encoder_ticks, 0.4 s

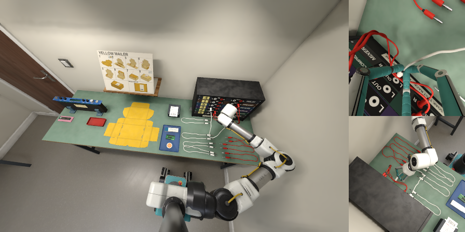R joints 85 59 -88 113 60 -91 -46, 629 -371 951, 30 -29 -91, -13 93 -34, 1, tips 0 -13 200, 3 1 200, -5 2 202. Torso joints 353. Base. Camera 75 1 1862, 50 8 -86, 16 -99 -1
3009,2718,1042,3332,2728,1011,1525,1,0,-13,200,3,1,200,-5,2,202,353,0,0,2048

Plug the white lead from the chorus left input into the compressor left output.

3009,2718,1042,3332,2728,1011,1526,9,0,0,196,-13,-8,193,15,-9,193,353,0,0,2048
